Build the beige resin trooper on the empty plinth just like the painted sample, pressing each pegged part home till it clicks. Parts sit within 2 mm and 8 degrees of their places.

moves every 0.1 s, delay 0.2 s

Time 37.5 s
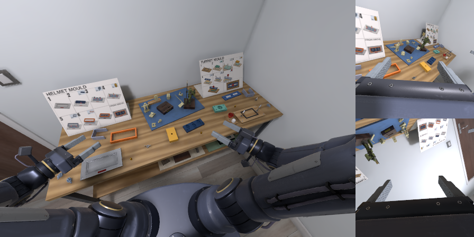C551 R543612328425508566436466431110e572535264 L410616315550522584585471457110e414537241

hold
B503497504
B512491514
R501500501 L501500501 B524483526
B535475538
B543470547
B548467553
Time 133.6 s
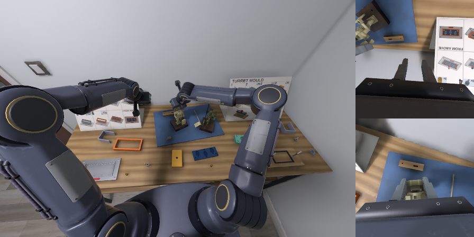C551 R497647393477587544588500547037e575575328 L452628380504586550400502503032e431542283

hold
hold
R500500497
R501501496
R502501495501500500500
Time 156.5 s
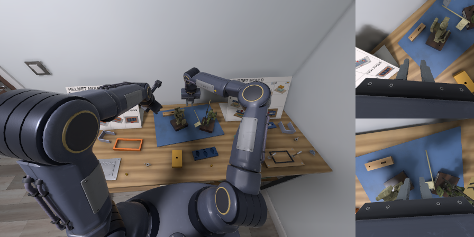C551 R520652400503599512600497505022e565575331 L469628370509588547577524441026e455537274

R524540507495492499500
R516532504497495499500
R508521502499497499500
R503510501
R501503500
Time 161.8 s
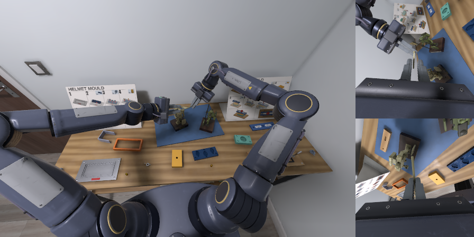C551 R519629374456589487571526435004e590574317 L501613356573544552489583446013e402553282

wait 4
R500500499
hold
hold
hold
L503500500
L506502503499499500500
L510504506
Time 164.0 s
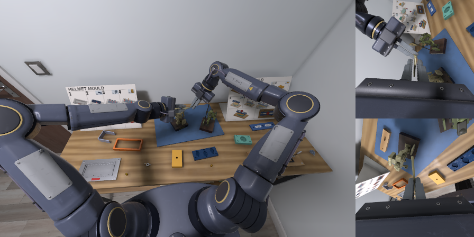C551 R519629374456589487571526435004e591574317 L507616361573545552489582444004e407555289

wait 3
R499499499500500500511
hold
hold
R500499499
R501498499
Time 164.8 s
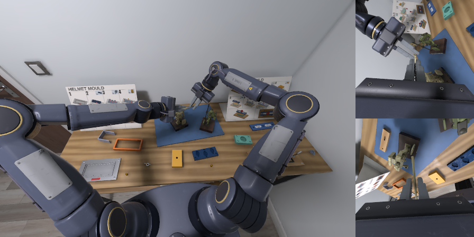C551 R519629374456589487571526434015e591574318 L507616361573545552490582444002e407555289

R502495499
R504490500
R507485501
R510484497503499498500 L500500499498499500500
R512487491508498496500 L499499500495498500500
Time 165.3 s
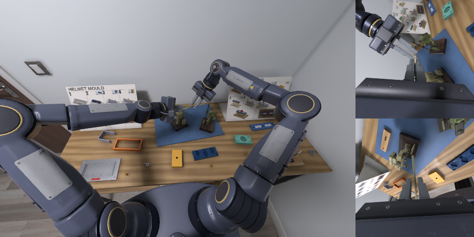C551 R520627374456589487571526434015e591574317 L507616361573545552489582444002e407555289

R513494484514497493500 L497499502490496500500
R513501478518496490500 L494498506483493501500e540470483
R513506473521495487500 L492497508478491502500e547471482
R514508469523495485500 L489496509474487503500e549476485
R514509468523494483500 L488497510473484504500
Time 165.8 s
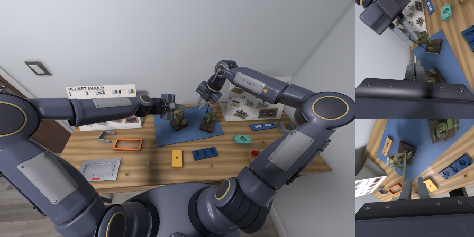C551 R527624367467594506578530445015e595564305 L506616363569555548494570428002e417547285

R513508470520494483500 L487497510473482505500
R510506475516495486500 L487498511474481506500
R507504481511497489500 L487497511474479507500
R504502488506499494500 L488498510476479507500
R502501495503499497500 L489499509478479508500
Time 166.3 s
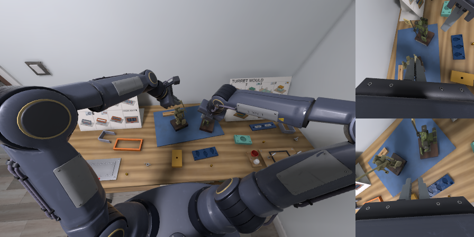C551 R534628353492592539590523463015e587544278 L499615369550580532516528405002e440539282

L491501507482481507500
R499499499500500500500 L494504505487486506500
L495506503492491504500
L497506500
R500499498 L499504499
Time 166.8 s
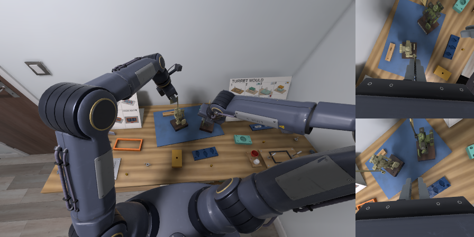C551 R534629351495591542591521465015e583541273 L495616373531594516545500411002e455544289

hold
L499500498500500500500
L499500498
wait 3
L499500499
L499501499
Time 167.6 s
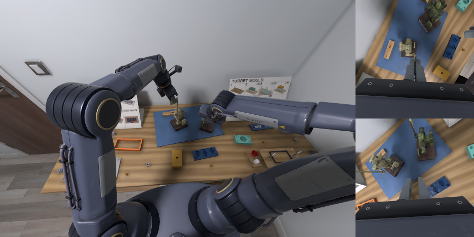C551 R535629351495591542591521465015e582540272 L494618373530594515547499412002e456545290

L499502498501499501500
L499502498
L499502498
L498502499
L499502499
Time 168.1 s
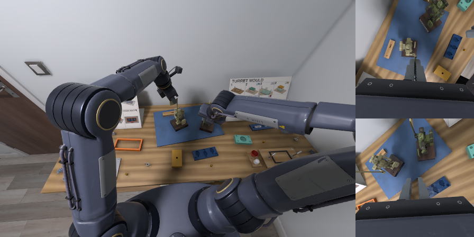C551 R535629351495591542591521465015e582540272 L494619373529594516548500412002e456545290

L499502499
L500503499
L499503499
L499502499
L499502499
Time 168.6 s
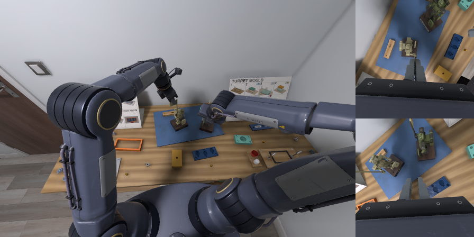C551 R535629351495591542591521465015e583540272 L494621373529594516548500412002e456545290

hold
hold
hold
L500502498
L500506498
L499512499
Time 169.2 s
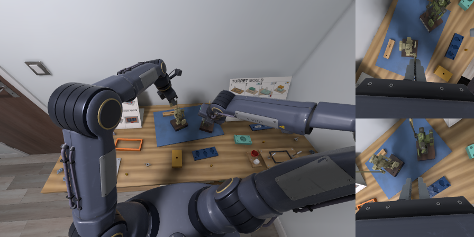C551 R535629351495591542591521465015e582540272 L494621373529594516548500412002e456545291

L499517499
L499522499
L499525499
L499524499
L499524499
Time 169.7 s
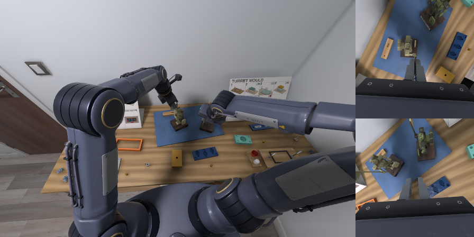C551 R535629351495591542591521465015e583540272 L494629373529594516548500412002e457547293

L499518499
L500511499
L500505499
hold
hold
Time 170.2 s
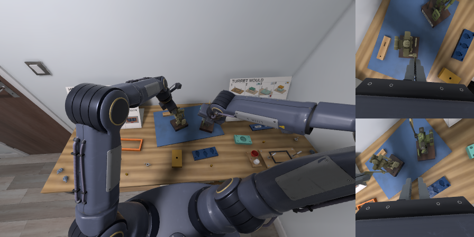C551 R535629351495591542591521465015e583540272 L494640373529594516548500412002e458549296

L499500498499500499500
L499500498498500499500
L499499499498500499500
L500499499498500499500
L500501499
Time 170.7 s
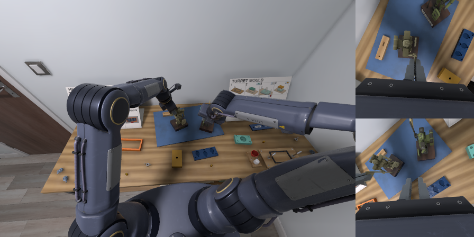C551 R535629351495591542591521465015e583540272 L494641373530594515548499412002e457550297

L500502498
L499504498
L499504498
L500504498
L500505498
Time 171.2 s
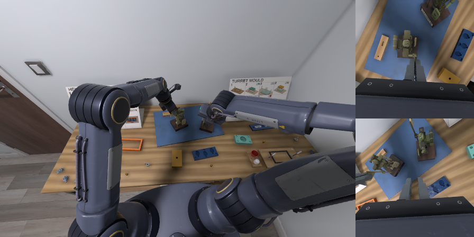C551 R535629351495591542591521465015e582540272 L494642373530594514548497412002e457551298

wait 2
L500503498
L500501498498500499500
L500500498
L500499497498500499500
L500500497
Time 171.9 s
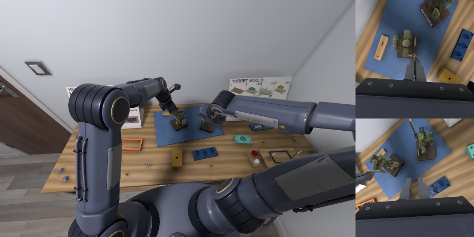C551 R535629351495591542591521465015e583541272 L494642373531594513548497412002e457551298

L500501497
L500503497
L500504497
hold
hold
hold
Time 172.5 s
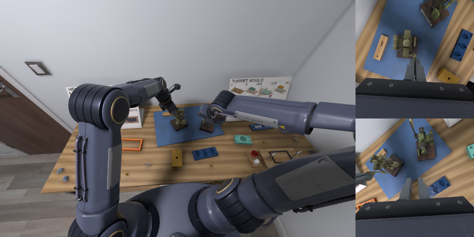C551 R535629351495591542591521465015e583540272 L494642373531594513548496412002e457551298

L500502498
L500501498498500499500
L500499498
L500498498498500499500
L501500498
L500502498
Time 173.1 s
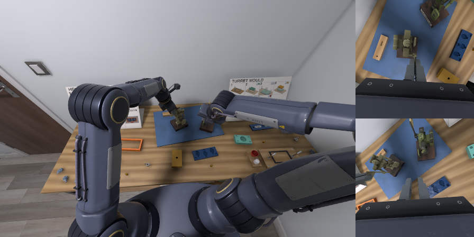C551 R535629351495591542591521465015e583541272 L494642373532594512548495413002e457551298

L500503498
L501504498
hold
hold
hold
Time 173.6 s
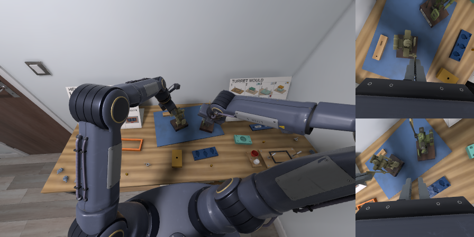C551 R535629351495591542591521465015e583540272 L494642373532594512548494413002e457551299

L500502498
L500501498
L501499498498499500500
hold
L500500498
L500502497
L500503497
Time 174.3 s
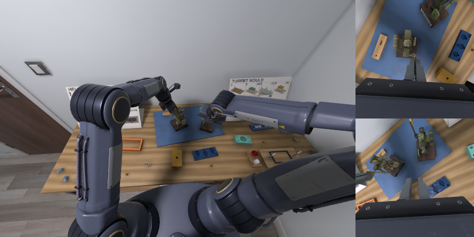C551 R535629351495591542591521465015e583540272 L494642373531594511549494413002e457551298

L500504498
hold
hold
hold
hold
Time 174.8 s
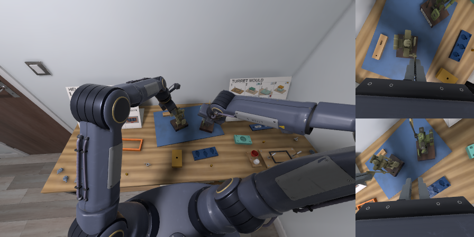C551 R535629351495591542591521465015e583541272 L494642373532594511549494413002e457552299

hold
L501504498
hold
L500503497
hold
L499503498
hold
L499503499
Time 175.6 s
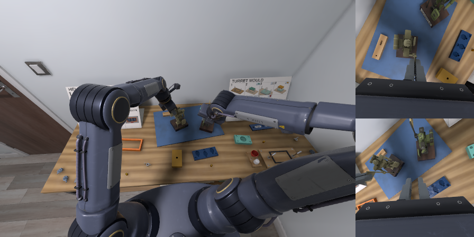C551 R535629351495591542591521465015e583541273 L494642373532594512549494413002e457551299

L500503500
L501503499
hold
L502503498
L502503497
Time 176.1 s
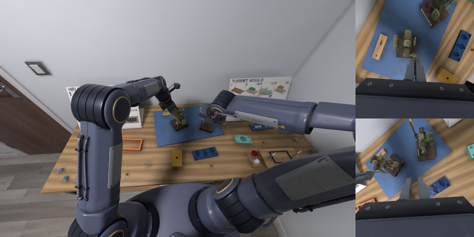C551 R535629351495591542591521465015e583541273 L494642374532594511549494413002e457552299

hold
L501503496
hold
L500503496
hold
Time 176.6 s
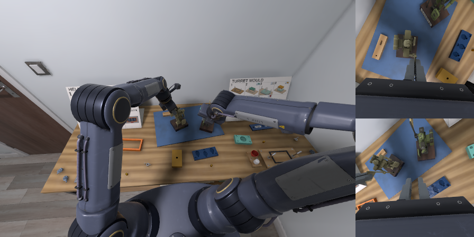C551 R535629351495591542591521465015e583541273 L494642373531594512549494413002e457551299

L499503497
L498503497
L498503498
L497503498
L498503499
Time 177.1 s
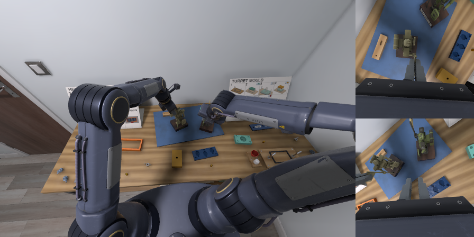C551 R535629351495591542591521465015e583541272 L494642373532594512549494413002e457551298

L498503499
L498503498
L498503497
hold
hold
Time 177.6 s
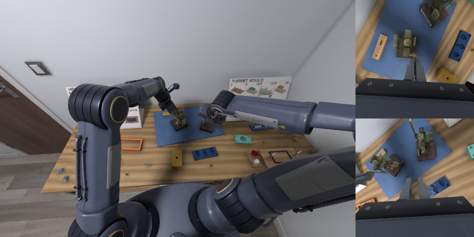C551 R535629351495591542591521465015e583541272 L493642373533594512549494413002e456551299

L499504498
hold
L499503499
L499503500
hold
L500504500
L501503499
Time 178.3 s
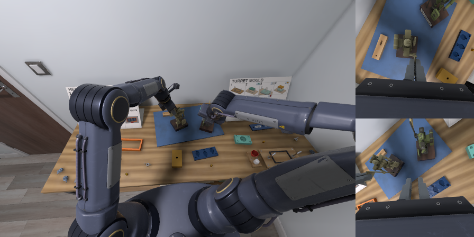C551 R535629351495591542591521465015e583541273 L493642374532594511549493413002e456552299

L501503499
L502503499
L502503499
L503503498
L503503498
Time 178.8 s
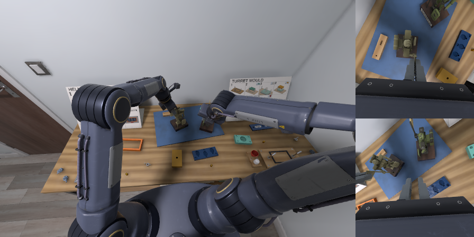C551 R535629351495591542591521465015e583541273 L494642374532594510549493413002e457552300

L503503498
L502503497
L502503497
L502502497
L502502497
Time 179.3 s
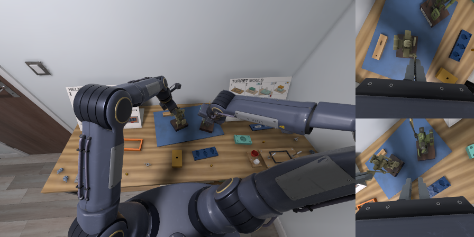C551 R535629351495591542591521465015e583541273 L494642374530595511549494413002e458552299

L502503496
L500502497
L499503497
L499503497
L498503496
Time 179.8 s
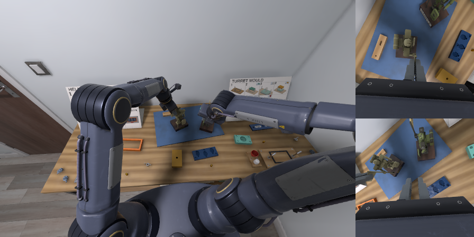C551 R535629351495591542591521465015e583541273 L495642373531594512549494413002e458551298

L498503497
L497503497
hold
L499503497
L499503498
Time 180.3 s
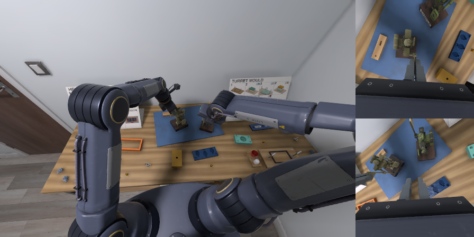C551 R535629351495591542591521465015e583541272 L494642373532594512549494413002e456551298

hold
hold
hold
L497504497
L496504497
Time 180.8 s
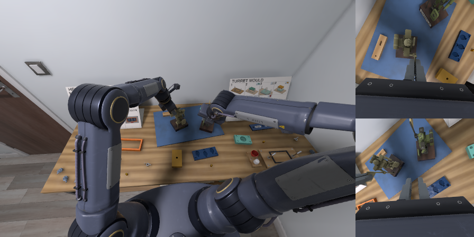C551 R535629351495591542591521465015e583541272 L494642373533594512549494413002e456551298

L496503498
L498503498
L499503498
hold
hold
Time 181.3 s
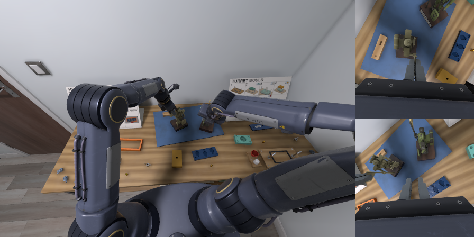C551 R535629351495591542591521465015e583541272 L494642373533594512549493413002e456551299

L498504498
L497504498
L496504498
L497503498
L499503498
hold
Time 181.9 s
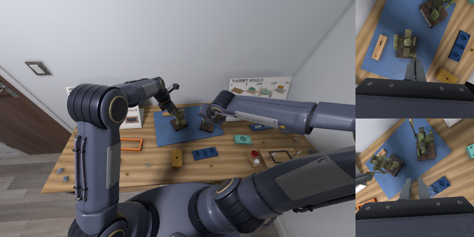C551 R535629351495591542591521465015e583541273 L493642373534593512549493413002e456551299

hold
L498504498499501501500
hold
L497504499
L497503499
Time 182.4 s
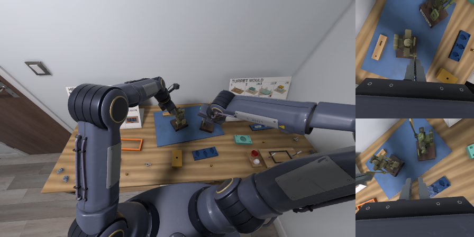C551 R535629351495591542591521465015e583541273 L494642373533594511549493413002e456551299

L497503500
L498503500
L498503500
L499504500
hold
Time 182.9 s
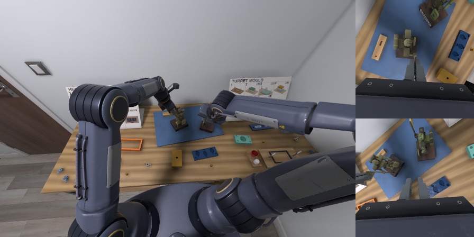C551 R535629351495591542591521465015e583541273 L493642374533594510548492413002e456552300

L499503500
L500503501
L501503500
L501503499
L502503499
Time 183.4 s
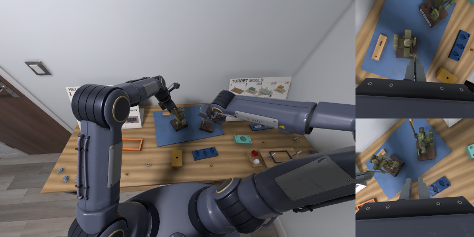C551 R535629351495591542591521465015e583541273 L494642374533594510548492413002e456553300

L502503499
L502503499
L503503498
L503502498
L502502498
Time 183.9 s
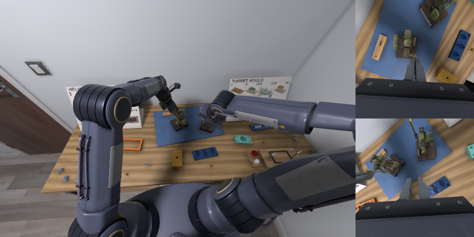C551 R535629351495591542591521465015e583541273 L494642374532594510548493413002e457552300

L502502497
hold
L501502497
hold
L500503497
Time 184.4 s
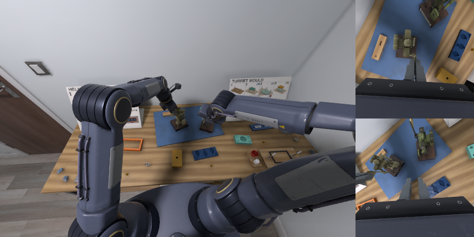C551 R535629351495591542591521465015e583541273 L495642373531594511549494413002e458552299

L500503496
hold
L499503497
L498503497
hold
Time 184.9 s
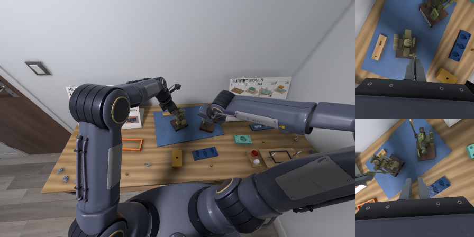C551 R535629351495591542591521465015e583541272 L494642373532594512549494413002e457551298

L498503497
L497503498
hold
hold
hold
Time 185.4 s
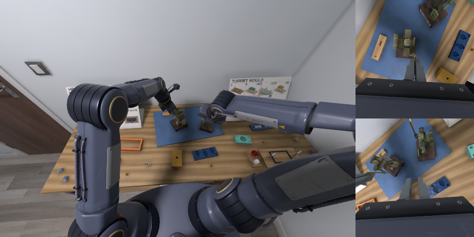C551 R535629351495591542591521465015e582541272 L494642373533594512548494413002e456551298

L499503498
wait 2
L499504498499500501500
L498504498
L498503499
L498503500
L500503500
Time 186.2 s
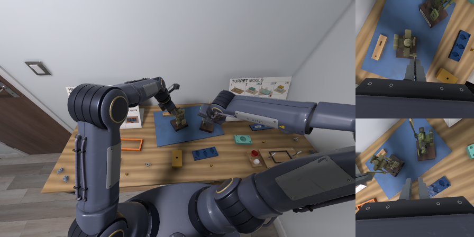C551 R535629351495591542591521465015e583541273 L494642373533594511549493413002e456551299

hold
L500504498
L500503498500502501500
hold
L500503499499499501500
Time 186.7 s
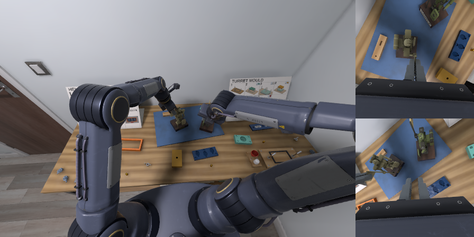C551 R535629351495591542591521465015e583541273 L494642374533594511548493413002e456552299

L499503498499497500500
L500503498500497500500
L500503498500500500500
L500503498500504501500
hold
